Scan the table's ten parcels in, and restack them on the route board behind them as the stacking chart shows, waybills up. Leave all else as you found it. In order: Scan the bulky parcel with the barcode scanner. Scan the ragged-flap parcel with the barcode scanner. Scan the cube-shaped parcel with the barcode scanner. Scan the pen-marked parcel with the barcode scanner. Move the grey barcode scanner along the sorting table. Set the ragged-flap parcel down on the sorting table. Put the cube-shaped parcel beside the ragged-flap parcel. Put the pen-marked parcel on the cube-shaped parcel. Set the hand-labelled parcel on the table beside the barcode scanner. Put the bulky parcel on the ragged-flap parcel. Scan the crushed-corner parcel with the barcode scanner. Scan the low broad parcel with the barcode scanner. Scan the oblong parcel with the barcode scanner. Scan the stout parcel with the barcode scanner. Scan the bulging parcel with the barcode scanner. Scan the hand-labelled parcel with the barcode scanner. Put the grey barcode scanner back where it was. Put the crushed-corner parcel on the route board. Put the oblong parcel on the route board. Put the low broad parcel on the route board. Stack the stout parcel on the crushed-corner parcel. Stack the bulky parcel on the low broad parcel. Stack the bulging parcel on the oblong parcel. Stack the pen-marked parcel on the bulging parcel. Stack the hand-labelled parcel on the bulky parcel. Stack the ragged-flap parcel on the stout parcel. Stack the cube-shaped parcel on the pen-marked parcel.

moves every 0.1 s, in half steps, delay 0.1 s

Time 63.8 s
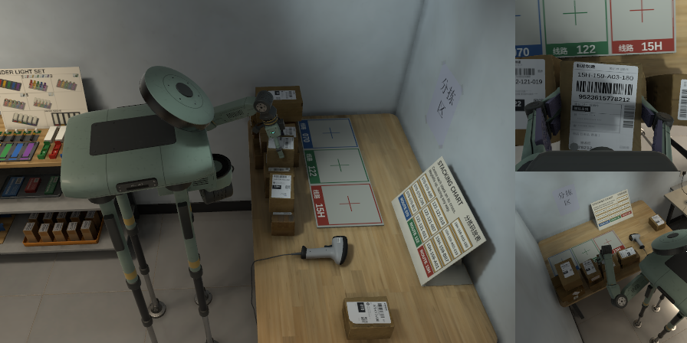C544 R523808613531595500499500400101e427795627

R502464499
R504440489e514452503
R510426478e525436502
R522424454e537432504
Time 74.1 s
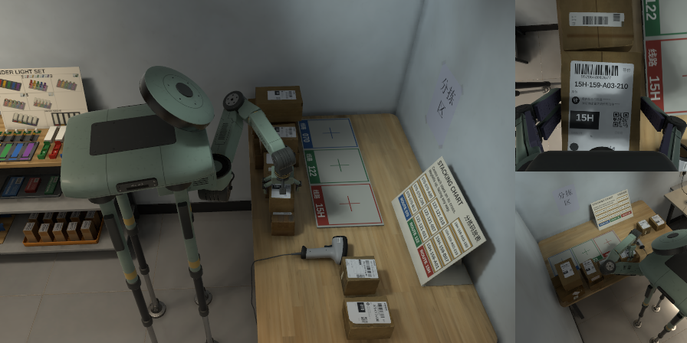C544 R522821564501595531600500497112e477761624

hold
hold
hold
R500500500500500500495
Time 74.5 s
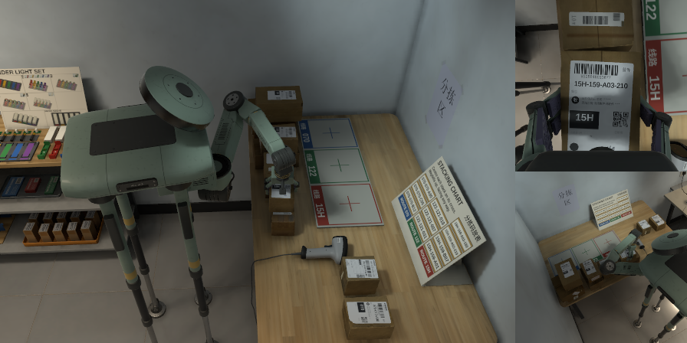C544 R522821564501595531600500497099e477761624

hold
hold
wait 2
R500484500
R501466497500502500500
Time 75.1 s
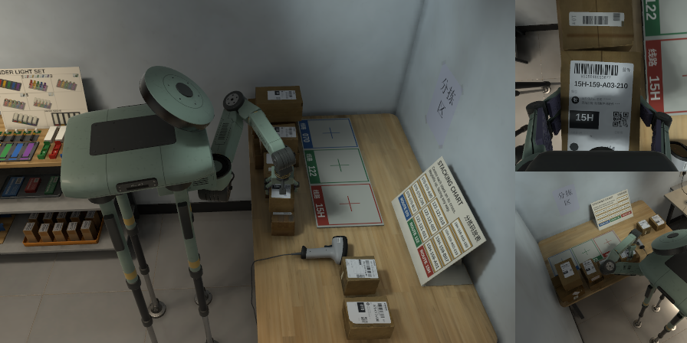C544 R522821564501595531600500497099e477761624

R509450490500506500500
R519444479500510500500
R536460456500522500500
R551484437500532500500
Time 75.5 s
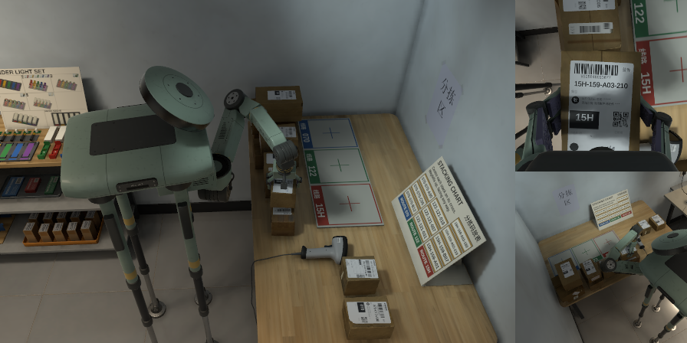C544 R524811560503595530600500491099e479758622

R559498429502536499500
R560500427500536500500
R559498425499536498500
R560498427499538498500
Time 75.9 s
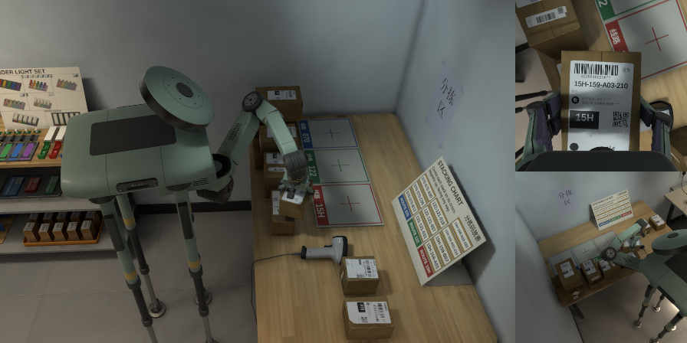C544 R538810543511595529593501462099e501754610

R560500427499538498500
R558500427497536499500
R560498427497538499500
R560500427499538498500
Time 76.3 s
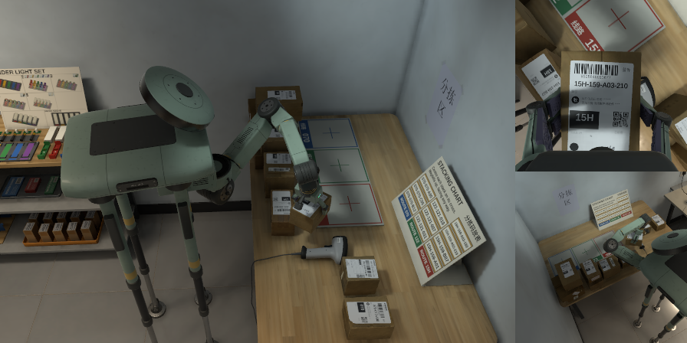C544 R551810527519595524578500438099e516755599

R560500427499538498500
R558500427500536500500
R558498427499536498500
R560498427499538498500
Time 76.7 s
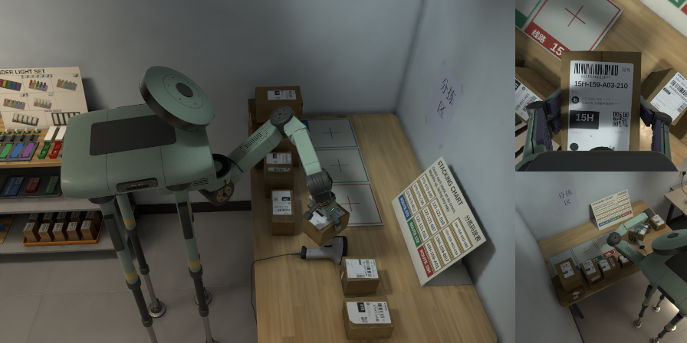C544 R564810511525595519559501419099e527757587

R560500427499538498500
R558500427497536499500
R558500427497536499500
R560498427499538498500
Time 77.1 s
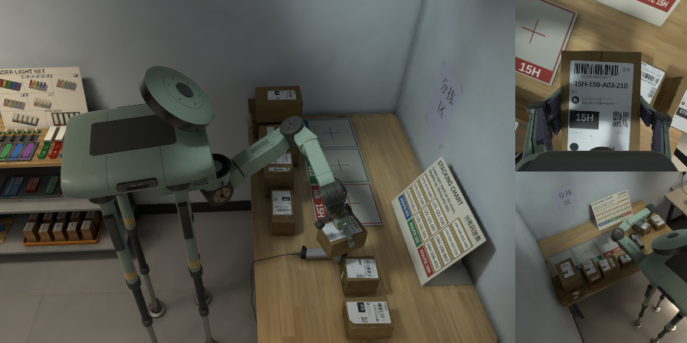C544 R575810497528595512537500407099e533759578

R559498429499536498500
R556498433499534498500
R544500446499528498500
R535500459499522498500
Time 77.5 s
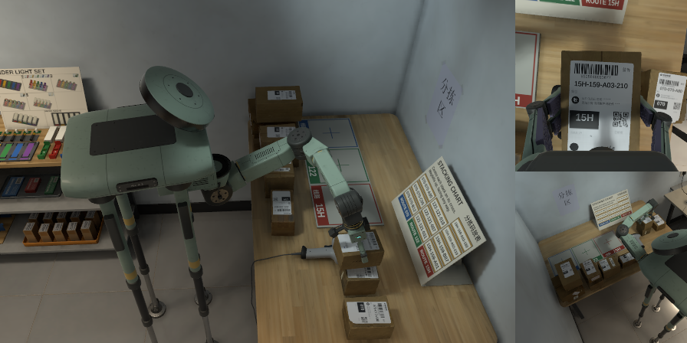C544 R587810482530595504512501401099e539763565

R517498480
hold
R501498502
hold
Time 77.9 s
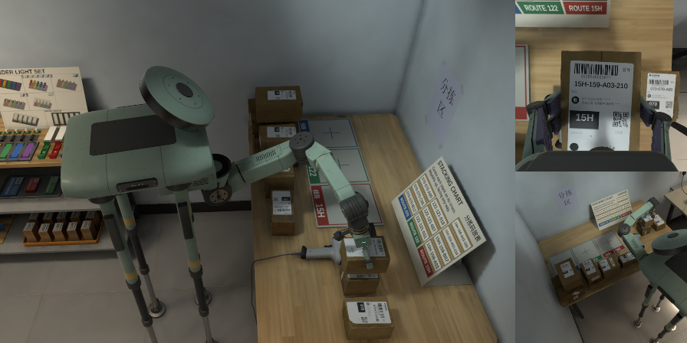C544 R590810478531595502505500400099e541764561

R500502500
R500518500498502501500
R503532501497502499500
R503532503497500499500
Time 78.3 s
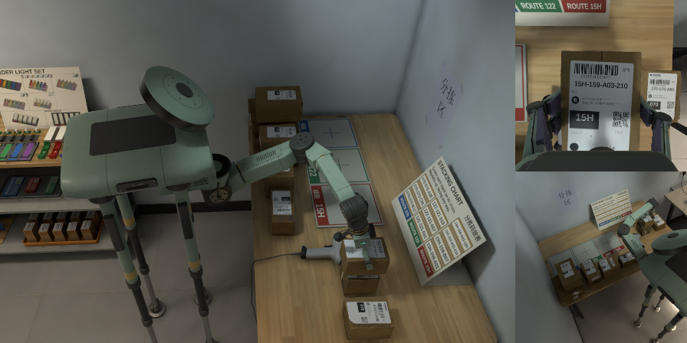C544 R590814478531595501504499400099e541766562

R500524500
R500516500
R500514500
hold
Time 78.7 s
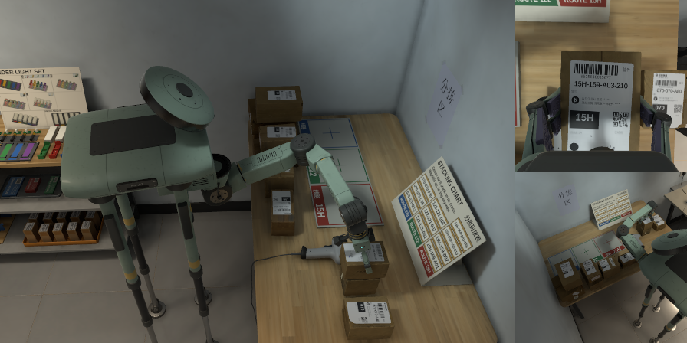C544 R591819478531595500505499400099e542768563

hold
R500502500500500500516
hold
hold
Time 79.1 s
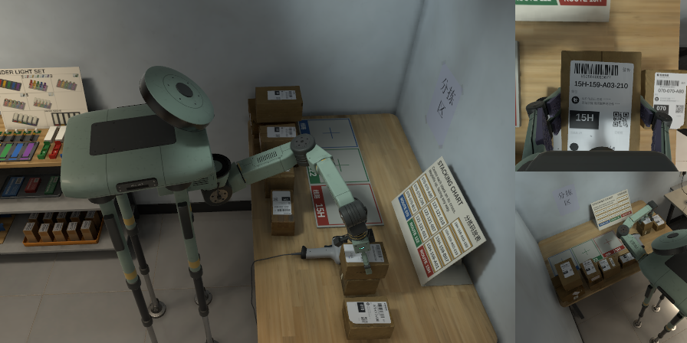C544 R591819478531595501504499400101e542768562

hold
hold
hold
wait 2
R500478500
